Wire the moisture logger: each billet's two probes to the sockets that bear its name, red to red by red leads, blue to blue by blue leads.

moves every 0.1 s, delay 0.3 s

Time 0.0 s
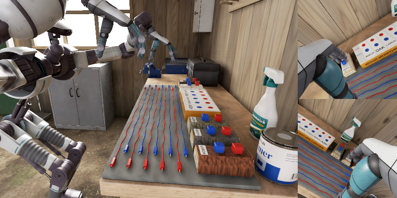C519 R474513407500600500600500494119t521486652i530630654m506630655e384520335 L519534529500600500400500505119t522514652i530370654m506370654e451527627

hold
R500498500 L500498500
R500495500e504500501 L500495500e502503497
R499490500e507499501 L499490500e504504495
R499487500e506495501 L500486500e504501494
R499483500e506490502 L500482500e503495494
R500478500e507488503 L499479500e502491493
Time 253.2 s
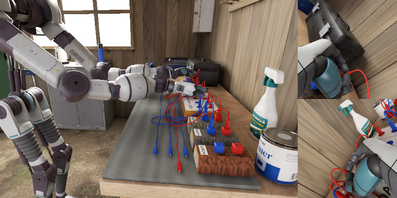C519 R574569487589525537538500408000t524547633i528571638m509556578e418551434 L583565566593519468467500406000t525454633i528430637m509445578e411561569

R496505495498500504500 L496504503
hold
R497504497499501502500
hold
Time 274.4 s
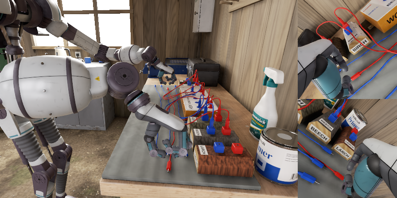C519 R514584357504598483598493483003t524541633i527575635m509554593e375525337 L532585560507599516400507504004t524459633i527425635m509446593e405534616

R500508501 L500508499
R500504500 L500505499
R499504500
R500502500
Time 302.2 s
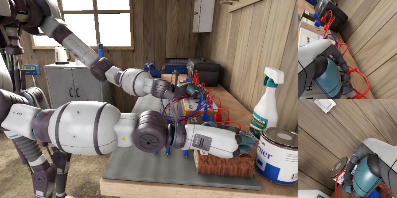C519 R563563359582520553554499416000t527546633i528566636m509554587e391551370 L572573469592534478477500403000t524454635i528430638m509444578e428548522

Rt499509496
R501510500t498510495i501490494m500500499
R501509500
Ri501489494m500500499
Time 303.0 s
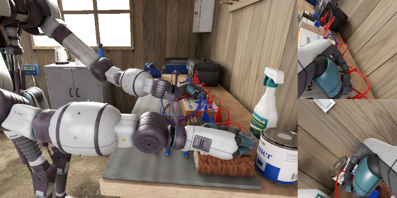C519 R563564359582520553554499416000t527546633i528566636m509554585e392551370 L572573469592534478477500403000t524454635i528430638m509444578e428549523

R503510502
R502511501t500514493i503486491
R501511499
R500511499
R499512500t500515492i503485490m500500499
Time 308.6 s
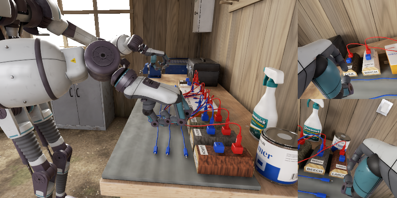C519 R513560364524597507594478472004t524541633i527576635m509555592e365520330 L519555560528596500407528475003t524459633i527424636m509446593e396515635

R487512508487494508500 L487517534513510509500
R488514507487494508500 L489519531512510509500
R490517506488495507500 L491524526510508507500
R492517506489496506500 L493526521508506505500e494494505
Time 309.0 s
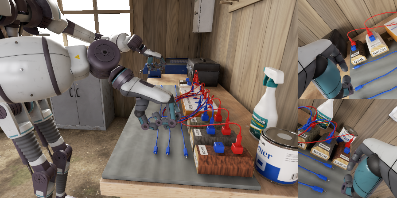C519 R507564366515598490597483483004t524541633i527576635m509555592e367519330 L513560575518598513402519492003t524459633i527424636m509446593e389506642

R494516504493497504500 L495524513505504503500
R497513501 L498517506
R499509500 L499509501
L499503499
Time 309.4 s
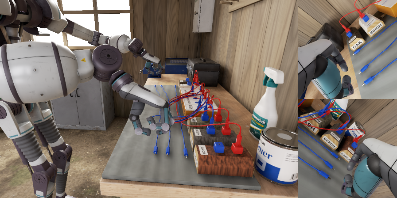C519 R502571368507596474599490492004t524541633i527576635m509555592e369521332 L509571586511596525401510505003t524459633i527424636m509446593e386504644

R500500500 L500500499
hold
hold
hold
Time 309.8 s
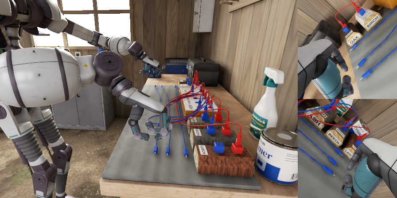C519 R502574368507596474599491493004t524541633i527576635m509555592e368521332 L508574586511596525401510506003t524459633i527424636m509446593e386505644

hold
R499501500
hold
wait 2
R501502502501500500500 L500503498499500500500
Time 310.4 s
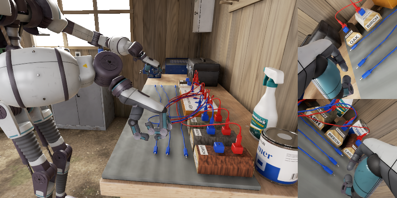C519 R502574368507596474599491493004t524541633i527576635m509555592e368521332 L508574586511596525401510506003t524459633i527424636m509446593e386505644

R502505505 L501506496498499501500
R503510510503500501500 L502511492497498501500
R505514513504500501500 L503516490496498501500
R506518513505500501500 L502520489495497501500
R505519513506501500500 L502521489494497501500
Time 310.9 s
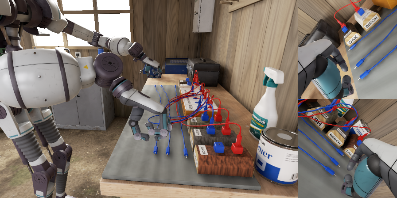C519 R502576371506597476599492493004t524541633i527576635m509555592e369523333 L509576584510597523400509504003t524459633i527424636m509446593e387507643

R503518511506500500500 L501520491495497501500
R502517507504500500500e502505504 L501518494496498501500
R502515505 L500515496
R501512504 L500513498
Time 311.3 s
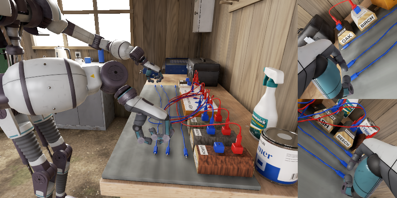C519 R504584377505599484599493492004t524541633i527576635m509555592e371528336 L510585580507599516400507499003t524459633i527424636m509446593e389512640

R500509502 L500509499
R500505500 L500505500
R500504499
hold
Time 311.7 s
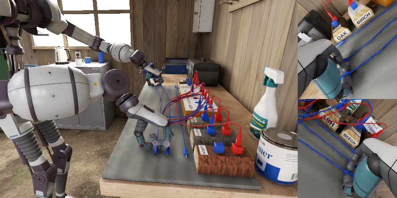C519 R505589378506599485599493491004t524541633i527575635m509555592e371529338 L510591578506599514400507499003t524459633i527425635m509446593e389515638

hold
Rt500501500i500499500 Lt500498500i500502500
Rt500504500i500496500 Lt500495500i500505500
L500502500
Ri500496501 Lt500496500i500505500
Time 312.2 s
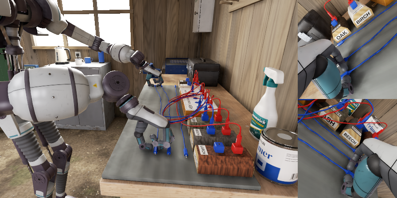C519 R505590378506599486599493491004t524541633i527575635m509555592e372530338 L510591578507599514400507499003t524458633i527425635m509446593e389515638

Rt500499500i500501500 Lt500500499i500500499
Rt500500499i500499499 Lt501499498i501502498m500500497
Rt500502499i500498499m500499496 Lm500501496
Lt501498499
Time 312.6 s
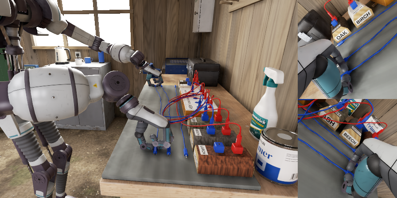C519 R505590378506599486599493491000t524544633i527572635m509555592e372530338 L510591578507599514400507499000t524455633i527427635m509446593e389515638

Li500503500m500500496
Rm500500496 Lm500500496
Rm500500496
Rm500500496 Lm500500496
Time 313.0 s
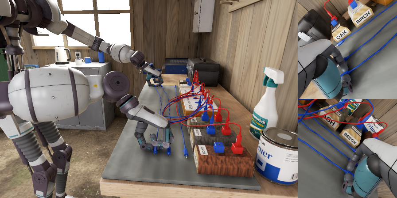C519 R505590378506599486599493491000t524544633i527572634m509554588e372530338 L510591579507599514400507499000t524455632i527428634m509446588e389515638

Rt500502499m500500499 Lm500499499
Rm500500501 Lm500499501
R499501500m500500503 L500500500m500499503
R499499500t501502499 L500499500m500500503
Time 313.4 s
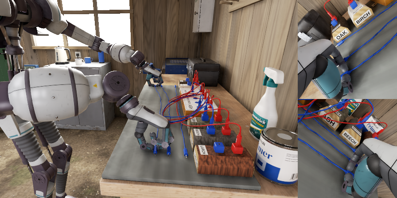C519 R505590378506599486599493491000t524544633i527572634m509554585e372530338 L510591578507599514400507499000t524456632i527428635m509446584e389515638

R500496500i501497499m500500502 L500496500m500500503
R500491500m500500502 L500491500
R501484505t500502499 L500484499t500497499i500503499
R502478512501501500500t500503499i500497499 L501479498499499500500
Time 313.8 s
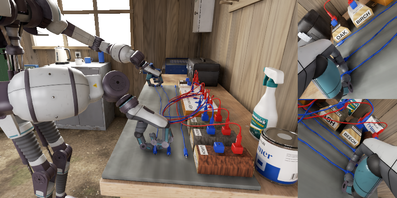C519 R505589378505599485599493491000t524544632i527571635m509554587e371529338 L510590578507599514400507499000t524455632i527429635m509446588e389515639

R504472521504504496500t500504499 L504473497495498499500t500496499e501488505
R505469526507508493500i500496499m500500499 L507469496491496497500t501495499i501505498m500500499
R505472529510510491500t501505499i501495498 L509469496488494496500
R506474529511511489500t501505498i501494497m500501498e502512509 L510473495487494495500t501495498i501506497
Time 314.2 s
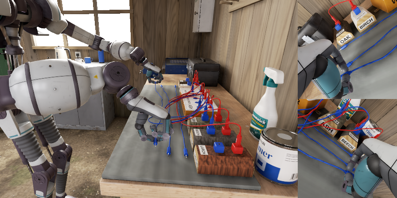C519 R506580383508599488599491488000t524545632i527571635m509554589e373529338 L510581577507599511400508497000t524455632i527429635m509446588e389511640

R506480529511511489500t501506498i501493497e502515512 L511478495486494495500t500494497i501507496m500500498
R508483528511511489500t501507497e503519516 L512481495486494495500t501493497m500500497
R508486529511512489500i502492496e504523519 L514483496486494494500i502508496m500500496
R508487529510512489500t501508497m500500499 L514485495486493494500t501492497m500500496
